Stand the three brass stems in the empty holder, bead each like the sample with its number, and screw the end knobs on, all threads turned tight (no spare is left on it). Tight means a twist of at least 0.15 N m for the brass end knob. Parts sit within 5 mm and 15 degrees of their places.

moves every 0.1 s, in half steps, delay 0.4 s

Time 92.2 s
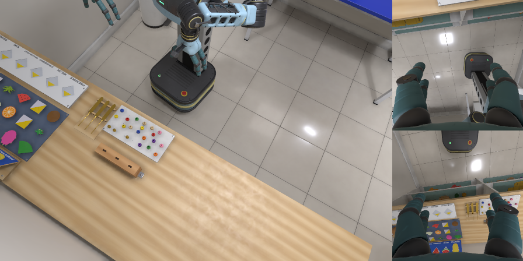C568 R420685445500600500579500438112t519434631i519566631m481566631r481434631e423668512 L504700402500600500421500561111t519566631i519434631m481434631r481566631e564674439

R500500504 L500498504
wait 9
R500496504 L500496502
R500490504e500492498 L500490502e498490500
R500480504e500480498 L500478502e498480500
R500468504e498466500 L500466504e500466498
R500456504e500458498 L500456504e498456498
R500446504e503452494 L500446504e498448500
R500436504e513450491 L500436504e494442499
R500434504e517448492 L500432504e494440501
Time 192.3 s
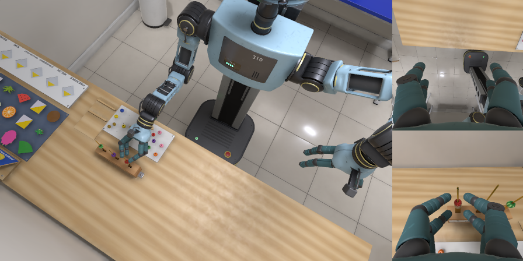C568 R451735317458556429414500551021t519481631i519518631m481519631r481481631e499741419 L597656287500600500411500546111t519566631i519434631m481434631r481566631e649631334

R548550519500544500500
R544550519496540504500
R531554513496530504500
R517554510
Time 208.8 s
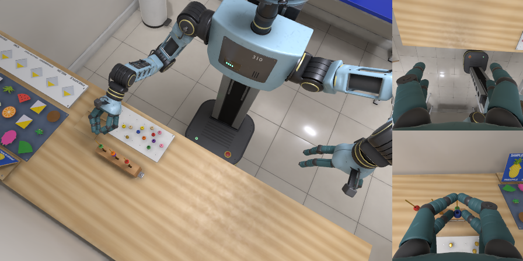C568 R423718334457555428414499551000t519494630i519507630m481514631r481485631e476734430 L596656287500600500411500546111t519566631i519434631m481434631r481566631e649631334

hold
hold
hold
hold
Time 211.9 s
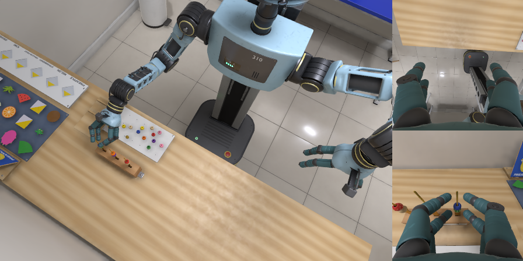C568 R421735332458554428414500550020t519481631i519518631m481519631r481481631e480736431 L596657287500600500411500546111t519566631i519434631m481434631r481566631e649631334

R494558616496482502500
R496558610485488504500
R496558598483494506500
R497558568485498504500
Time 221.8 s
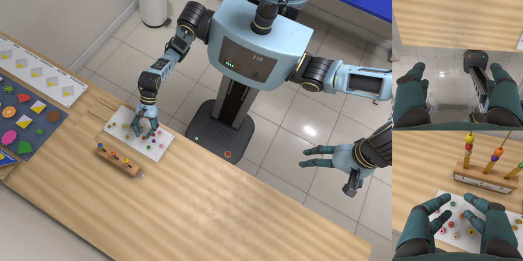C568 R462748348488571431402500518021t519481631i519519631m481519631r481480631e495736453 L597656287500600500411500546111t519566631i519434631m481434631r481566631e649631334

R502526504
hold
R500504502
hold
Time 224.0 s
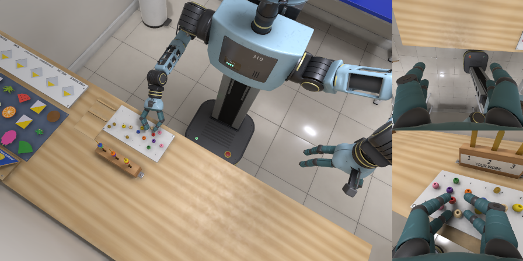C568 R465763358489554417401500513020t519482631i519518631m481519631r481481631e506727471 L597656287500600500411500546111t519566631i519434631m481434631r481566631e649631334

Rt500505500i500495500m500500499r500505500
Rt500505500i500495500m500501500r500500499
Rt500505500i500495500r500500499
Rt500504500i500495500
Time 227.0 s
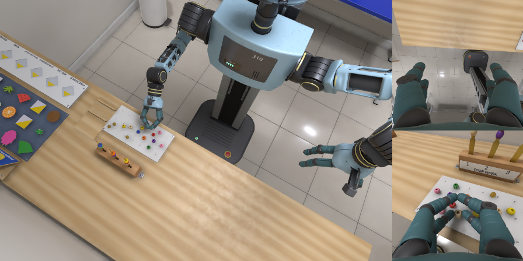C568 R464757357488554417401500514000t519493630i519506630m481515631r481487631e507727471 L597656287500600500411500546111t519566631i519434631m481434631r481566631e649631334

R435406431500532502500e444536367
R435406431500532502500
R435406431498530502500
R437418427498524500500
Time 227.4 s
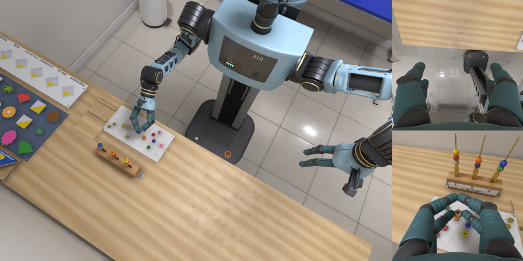C568 R455741347476554420404500529000t519493630i519506630m481515631r481487631e505736456 L597656287500600500411500546111t519566631i519434631m481434631r481566631e649631334

R443430428498518500500
R456452439
R469468454
R483486474
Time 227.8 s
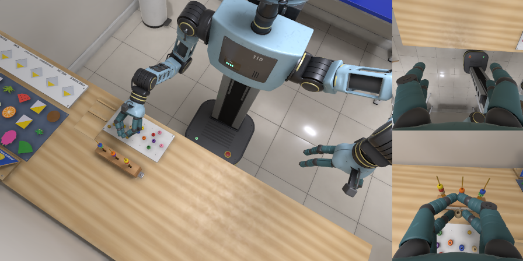C568 R442724333460554426412500547000t519493630i519506630m481515631r481487631e492740427 L597656287500600500411500546111t519566631i519434631m481434631r481566631e649631334

R491498487
hold
R500504500
hold
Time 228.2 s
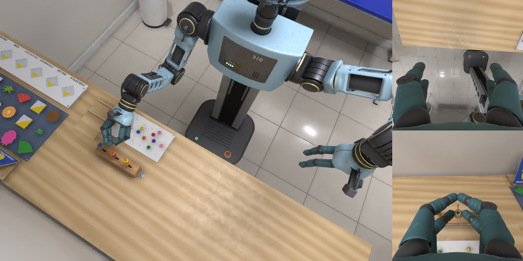C568 R436717324457554428414500551000t519493630i519506630m481515631r481487631e487738416 L597657287500600500411500546111t519566631i519434631m481434631r481566631e649631334

R500502502
hold
hold
hold
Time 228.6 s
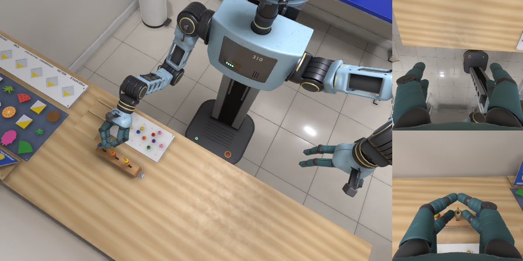C568 R435718322457554427414500551000t519493630i519506630m481515631r481487631e486737414 L597656287500600500411500546111t519566631i519434631m481434631r481566631e649631334

R493500489
R486502478
R484504476
R490506483
R495510493
R498516500
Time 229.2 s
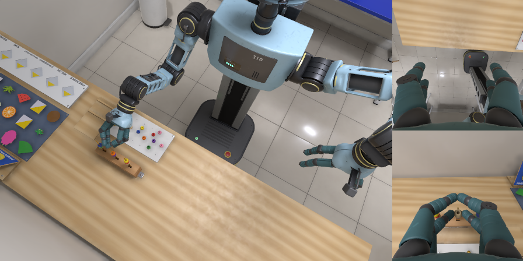C568 R435718322457554427414500551000t519493630i519506630m481515631r481487631e486737414 L597656287500600500411500546111t519566631i519434631m481434631r481566631e649631334

R500534502e504506519
R500552502
R500562502
R500558502
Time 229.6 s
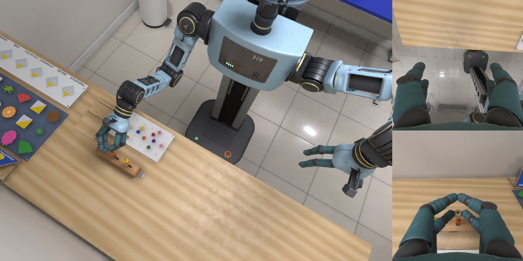C568 R433719318457554427414500551000t519493630i519506630m481515631r481487631e485736412 L597657287500600500411500546111t519566631i519434631m481434631r481566631e649631334

R500540504
hold
hold
hold
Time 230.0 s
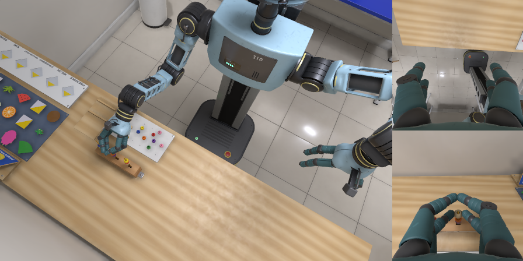C568 R432728318457554427414500551000t519493630i519506630m481515631r481487631e488738416 L597656287500600500411500546111t519566631i519434631m481434631r481566631e649631334

hold
Rt500500499i500499499m500496499r500505499
R502500502t500495500i500504500m500499499r500501499
R502500504t500490501i500510501m500502500r500496500
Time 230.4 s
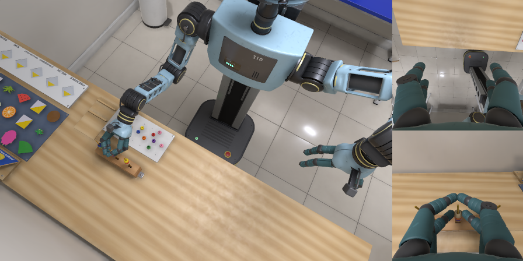C568 R432732318457554427414500551000t519493630i519506630m481515631r481487631e488739417 L597656287500600500411500546111t519566631i519434631m481434631r481566631e649631334

R505500509t500489501i500512501m500503500r500495500
R517498530m500503500r500495500
R533498550502502500500
R554506560506510497500m500501500
R569518554513520491500
R574530538520530486500e559508496
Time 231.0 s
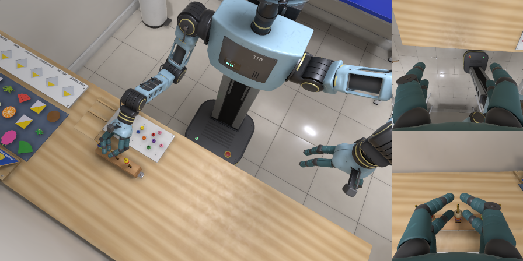C568 R433732319457554427414500551013t519485631i519514631m481517631r481484631e489739418 L597656287500600500411500546111t519566631i519434631m481434631r481566631e649631334

R576536524522534482500
R576542518522536480500
R582544519520536482500
R594550522513532487500
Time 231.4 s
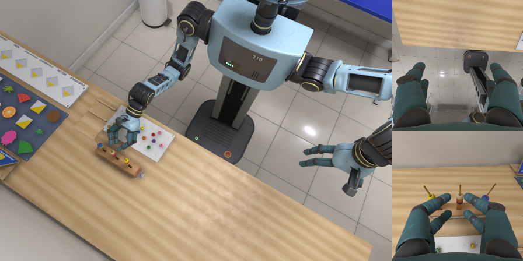C568 R440733327455557431416500555022t519481631i519519631m481519631r481481631e496741424 L597656287500600500411500546111t519566631i519434631m481434631r481566631e649631334

R604556525504524496500
R606562527498518502500e566498559
R594564524496512504500
R565562517
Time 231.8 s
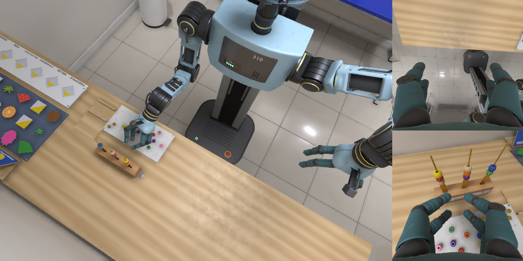C568 R453740331449569449429500571022t519481631i519519631m481519631r481481631e506742420 L597657287500600500411500546111t519566631i519434631m481434631r481566631e649631334

R535556510
R513540505500502500500
R504524504
R500510502
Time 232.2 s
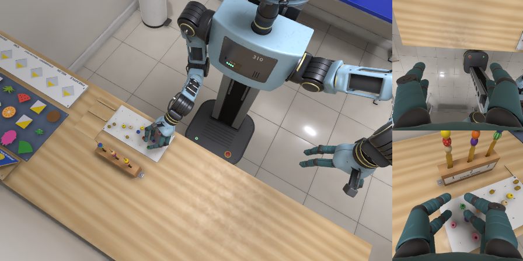C568 R471751336443570456439500579022t519481631i519519631m481519631r481481631e518741428 L597656287500600500411500546111t519566631i519434631m481434631r481566631e649631334

R498504502
hold
hold
hold
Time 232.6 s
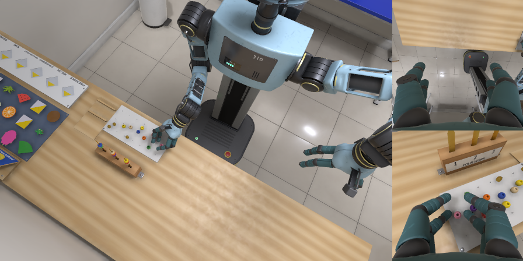C568 R475759337442570457440500580022t519481631i519519631m481519631r481481631e521741433 L597657287500600500411500546111t519566631i519434631m481434631r481566631e649631334

R500500504
R502504504496500504500
R503510506491500513500
R505516507484498520500
R509520509481498526500
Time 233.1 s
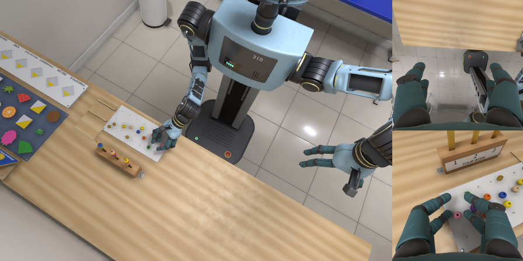C568 R475759336442570457440500580022t519481631i519519631m481519631r481481631e521741433 L597657287500600500411500546111t519566631i519434631m481434631r481566631e649631334

R507520507484498522500
R504518502
R498514502495500506500
hold
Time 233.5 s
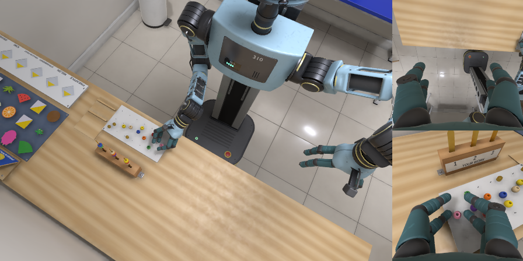C568 R476761337437562453440500580022t519481631i519519631m481519631r481481631e521740436 L597657287500600500411500546111t519566631i519434631m481434631r481566631e649631334

hold
hold
Rt500505500i500495500m500495500r500505500
hold
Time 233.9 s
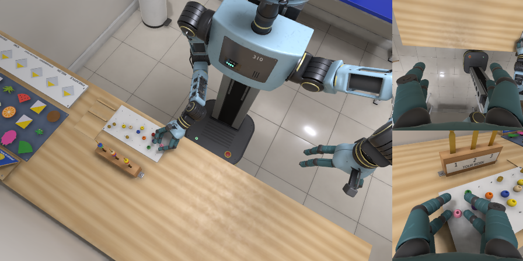C568 R476763337433554449440500580022t519481631i519519631m481519631r481481631e520740441 L597657287500600500411500546111t519566631i519434631m481434631r481566631e649631334

R500500500t500505500i500495500
Rt500505500i500495500m500495500r500505500e492502499
Rt500505500i500495500m500495500r500505500
R498500502t500505500i500495500m500499500r500501500
Rt500505500i500495500r500499500
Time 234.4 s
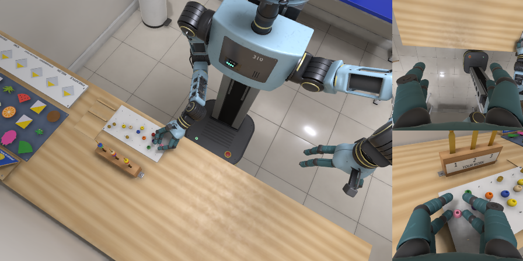C568 R476763337433554449440500580014t519485631i519516631m481516631r481483631e520740441 L597656287500600500411500546111t519566631i519434631m481434631r481566631e649631334

Rt500505500i500495500m500500499r500500499
Rt500504500i500495500
Rt500501499i500497498m500495498r500505498
Rt500505497i500492495m500488496r500511496
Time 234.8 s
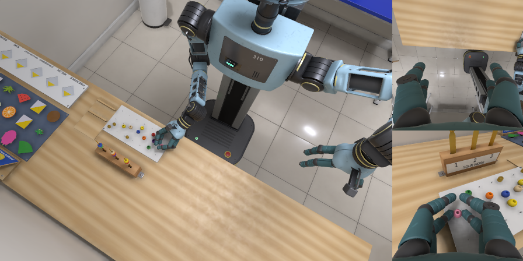C568 R476763337433554449440500580002t519491631i519510631m481515632r481484632e519740441 L597656287500600500411500546111t519566631i519434631m481434631r481566631e649631334

Rt500502498i500496497m500493498r500507498
hold
Ri500497499
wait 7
R500498504
R500494504
R498486504
R496468502
R488448503500498498500
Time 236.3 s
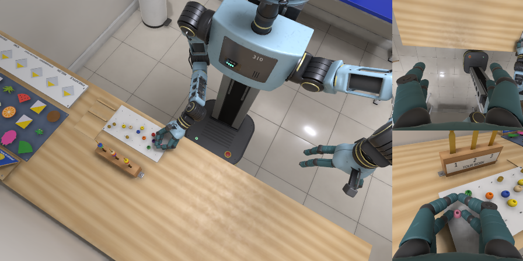C568 R476763337433554449440500580000t519494630i519507630m481514631r481485631e519740441 L597656287500600500411500546111t519566631i519434631m481434631r481566631e649631334

R462430502503496494500
R431424505507494491500e465510470
R405422506509492489500e444512456
R393422505511490487500e431512446
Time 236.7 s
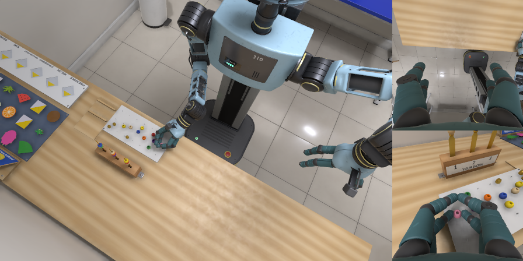C568 R476760337433554449440500580000t519494630i519507630m481514631r481485631e519740441 L597656287500600500411500546111t519566631i519434631m481434631r481566631e649631334

R391422506509488489500e426508444
R391420506505484492500e419502447
R392422509498476500500e415496471
R392422511493468507500e410490492
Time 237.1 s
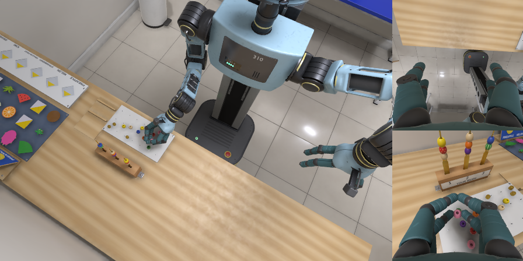C568 R464748338438560449437500577000t519494630i519507630m481514631r481485631e515741437 L597656287500600500411500546111t519566631i519434631m481434631r481566631e649631334

R392422511489464511500e409484508
R392422509485464512500e409478508
R404428492485470508500
R420438475489478507500
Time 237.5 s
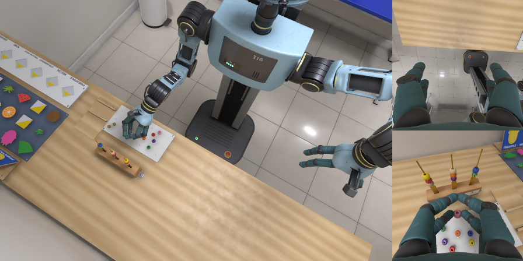C568 R446735338446564445428500570000t519494630i519507630m481514631r481485631e501742428 L597657287500600500411500546111t519566631i519434631m481434631r481566631e649631334

R444456464
R464472464
R483488474
R493498487
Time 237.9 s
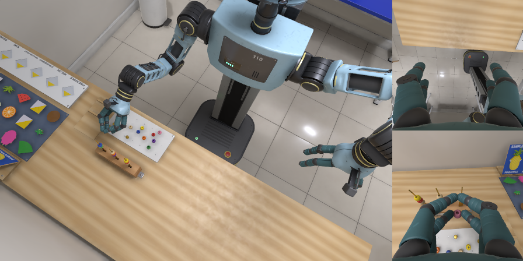C568 R428722338455556430416500554000t519494630i519507630m481514631r481485631e486739429 L596656287500600500411500546111t519566631i519434631m481434631r481566631e649631334

hold
R500504500
hold
hold
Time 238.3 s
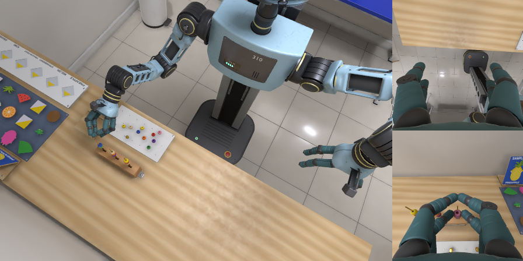C568 R422717332457555428414500551000t519494630i519507630m481514631r481485631e478735422 L596656287500600500411500546111t519566631i519434631m481434631r481566631e649631334

hold
hold
R491500489
R484502476
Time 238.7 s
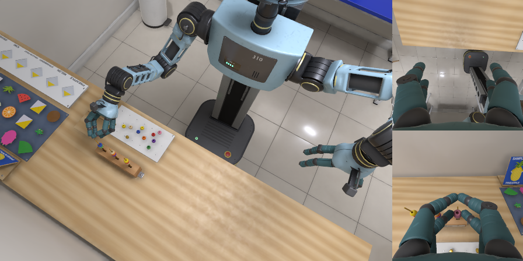C568 R421718331457554428414500551000t519494630i519507630m481514631r481485631e478735422 L597656287500600500411500546111t519566631i519434631m481434631r481566631e649631334

R483504474
R488506481
R495510491
R498516500498498500500
R500534502
